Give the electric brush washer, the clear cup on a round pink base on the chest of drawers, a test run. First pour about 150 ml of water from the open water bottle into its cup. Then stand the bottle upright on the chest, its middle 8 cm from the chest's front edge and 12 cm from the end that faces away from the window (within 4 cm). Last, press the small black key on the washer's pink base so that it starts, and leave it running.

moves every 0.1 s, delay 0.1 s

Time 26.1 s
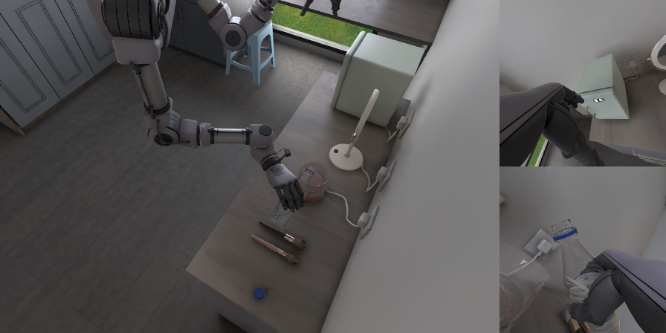C555 R539706360535565433526424440035t516518624i522565625m505571625r487576622l467573609e437664402 L564635516500600500400500494096t515512623i526395624m505394625r484394622l460398603e488642494

hold
hold
hold
hold
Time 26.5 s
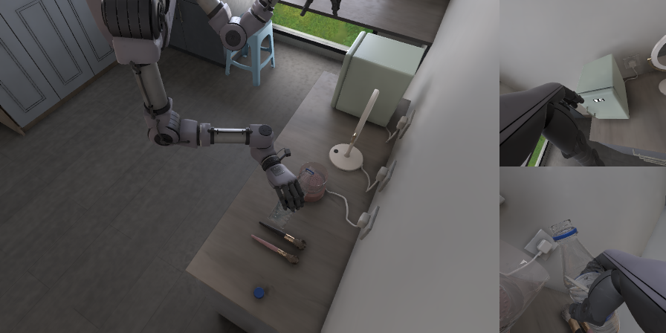C555 R539706360535565433526424440035t516518624i522565625m505571625r487576622l467573609e437664402 L564635516500600500400500494096t515512623i526395624m505394625r484394622l460398603e488642494

R501498500502500498500
R501495500505500496500
R501492499509500493500
R501490498512500491500
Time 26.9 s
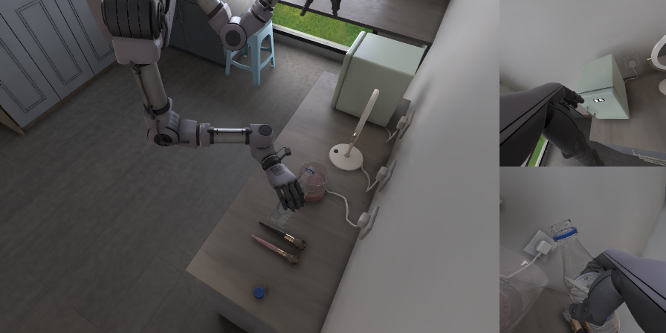C555 R540705360538566435524425438035t516518624i522565625m505571625r487576622l467573609e437664401 L564635516500600500400500494096t515512623i526395624m505394625r484394622l460398603e488642494

R501489498513500490500
R501489499514500489500
R500490499514500489500
R499491498515499489500
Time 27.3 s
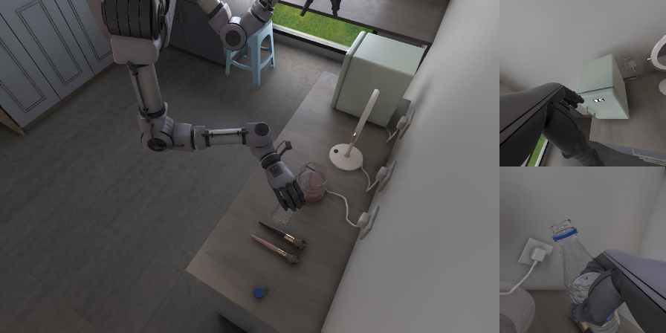C555 R541701360548571448513436424035t516518624i522565625m505571625r487576622l467573609e433663395 L564635516500600500400500494096t515512623i526395624m505394625r484394622l460398603e488642494

R498492497514500490500
R495493496514501490500
R489494492513503489500
R481495487512506488500
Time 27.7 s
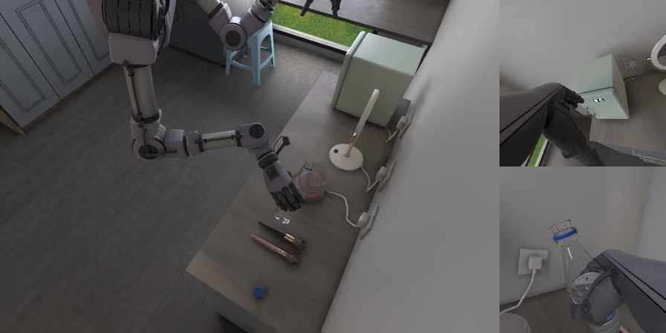C555 R540698360560572464504453412035t516518624i522565625m505571625r487576622l467573609e429661386 L564635516500600500400500494096t515512623i526395624m505394625r484394622l460398603e488642494

R471497482509510489500
R464499479507514491500
R461500477506515492500
R461500476505516492500
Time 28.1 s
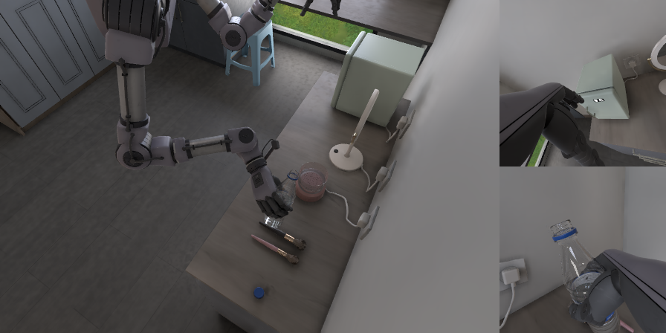C555 R529697353566566465484467407035t516518624i522565625m505571625r487576622l467573609e422657376 L564635516500600500400500494096t515512623i526395624m505394625r484394622l460398603e488642494

R460500476505516492500
R461500477505515492500
R459500476505516492500
R460500475505516492500
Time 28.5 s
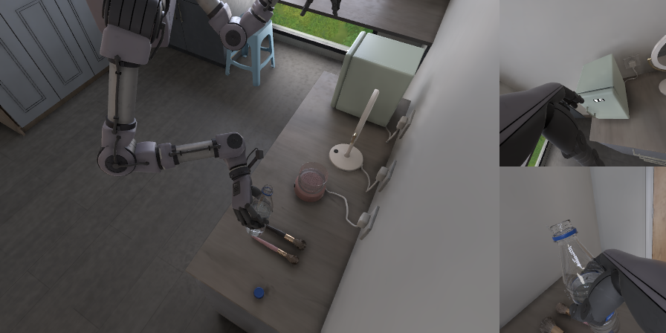C555 R512696343566561456460478411035t515518624i522565625m505571625r487576622l467573609e415651366 L564635516500600500400500494096t515512623i526395624m505394625r484394622l460398603e488642494

R462500476505515492500
R463501477505515492500
R467508480505513493500
R474517484504511495500
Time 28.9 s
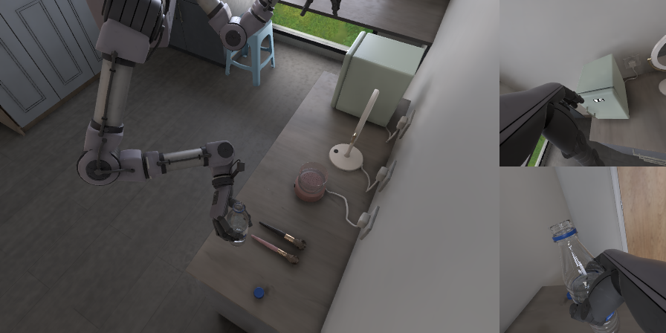C555 R495697332562557446439492421034t515518624i522565625m505571625r487576622l466573609e411641353 L564635516500600500400500494096t515512623i526395624m505394625r484394622l460398603e488642494

R485521491t503525494i499487496m500491497r500496499
R495521498501502499500
R500517500
R501511501
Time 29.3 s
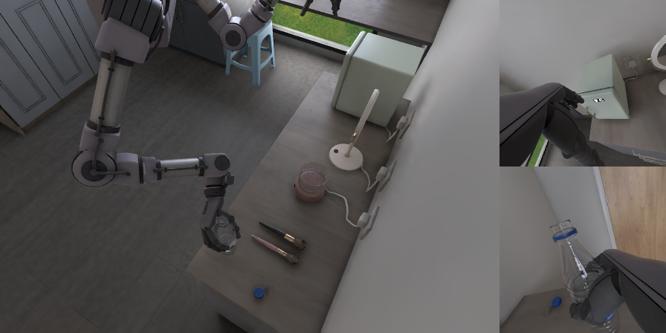C555 R488705327560555442431498427034t516519624i522565625m505571625r487576621l466573609e410641354 L564635516500600500400500494096t515512623i526395624m505394625r484394622l460398603e488642494

R500506500500500501500
hold
hold
hold
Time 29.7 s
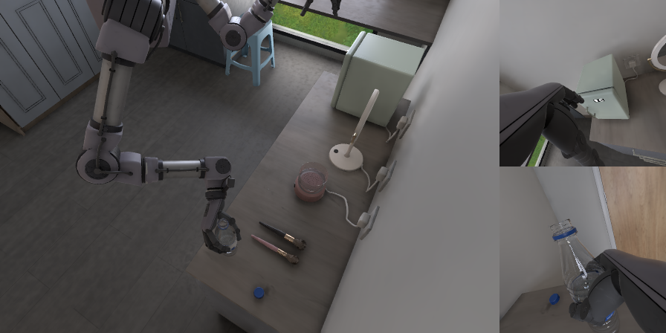C555 R488708328560555442431498427034t516519624i522565625m505570625r487575621l467573609e410643356 L564635516500600500400500494096t515512623i526395624m505394625r484394622l460398603e488642494

hold
hold
hold
hold
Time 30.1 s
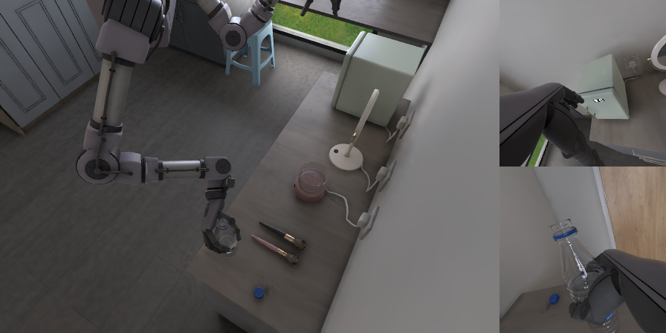C555 R488708328559556442431498427034t517519624i522565625m505570625r487575621l467572609e410643356 L564635516500600500400500494096t515512623i526395624m505394625r484394622l460398603e488643494

hold
hold
hold
hold
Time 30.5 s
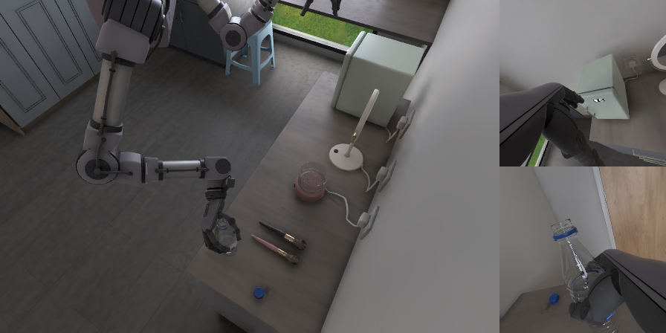C555 R488708328559556442431498427034t517519624i522565625m505570625r487575621l467572609e410643356 L564635516500600500400500494096t515512623i526395624m505394625r484394622l460398603e488643494

hold
Rt500525495r500497500l500498500
hold
hold
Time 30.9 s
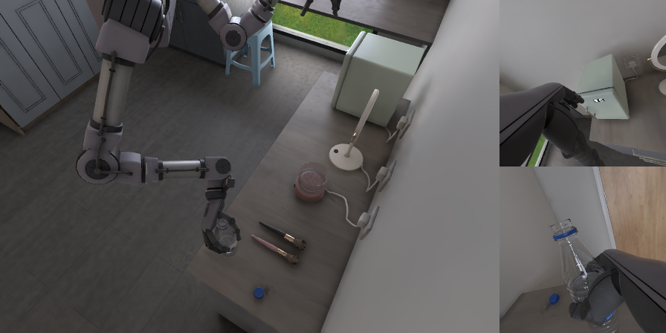C555 R488708328559556442431498427034t516519624i522565625m505570625r487575621l467572609e410643356 L564635516500600500400500494096t515512623i526395624m505394625r484394622l460398603e488642494

hold
R499500500
hold
hold
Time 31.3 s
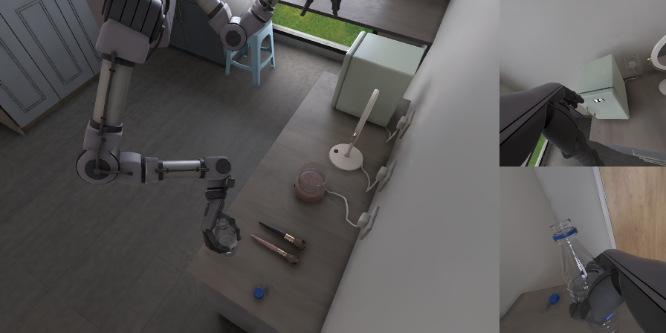C555 R488708328559556442431498427034t516518624i522565625m505570625r487575622l467572609e410643356 L564635516500600500400500494096t515512623i526395624m505394625r484394622l460398603e488643494

R500500500
hold
hold
hold
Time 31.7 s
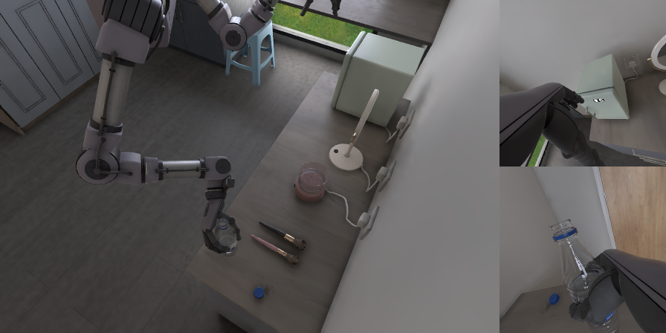C555 R488708328559556442431498427034t516518624i522565625m505570625r487575622l467572609e410643356 L564635516500600500400500494096t515512623i526395624m505394625r484394622l460398603e488642494

hold
Rt501524495i499489497m500492498
Rt500512498i500494499m500496499r500498500l500499500
Rt500499500i500499500m500499500r500501500l500501500
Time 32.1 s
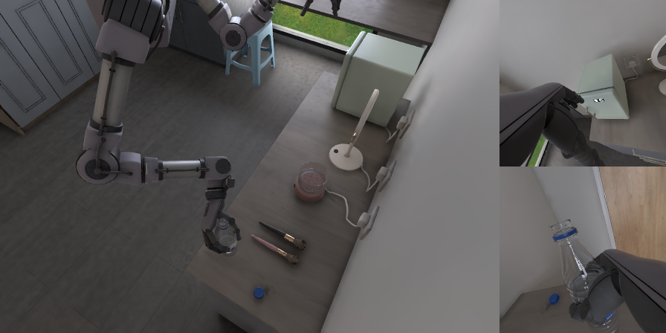C555 R488708328559556442431498427034t516518624i522565625m505570625r487575622l467572609e410643356 L564635516500600500400500494096t515512623i526395624m505394625r484394622l460398603e488642494

Ri500501500m500501500
Rr500501500l500501500
Rt500502500i500501500m500501500r500501500l500501500
Rt500501500i500501500m500502500r500502500l500502500
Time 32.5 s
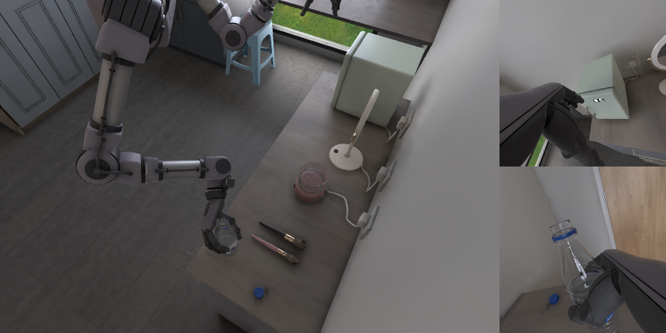C555 R488708328559556442431498427040t516514624i522567625m505572626r487577622l466573609e410643356 L564635516500600500400500494096t515512623i526395624m505394625r484394622l460398603e488642494

Rt500497500i501505500m500506499r499506500l499505500
Rt499493500i501514500m500512499r499508500l498509500
Rt499489500i502521499m500512499r499510500
Rt499486500i502517500m500511500r499510500l498510500
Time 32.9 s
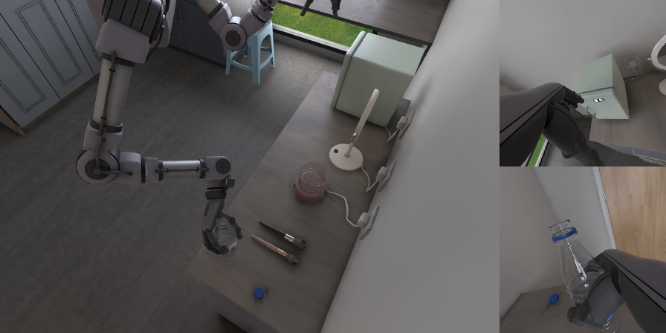C555 R488708328559556442431498427050t516511624i523573625m505578625r486582622l465579609e410643356 L564635516500600500400500494096t515512623i526395624m505394625r484394622l460398603e488642494

Rt500489500i501512500m500510500r499510500l498509499
Rt500491500i501508500m500510500r499510500l498509498
Rt500495500i501507500m500508500r499508500l498507497
Rt500498500r500504500l499504498
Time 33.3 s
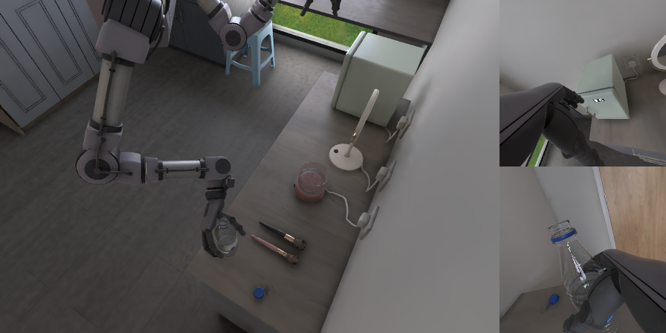C555 R488708328559556442431498427081t515496624i525593625m505592625r485595622l463591608e410643356 L564635516500600500400500494096t515512623i526395624m505394625r484394622l460398603e488642494

Rt500501500r500500499
Rt500502500r500498500l500501500
hold
hold
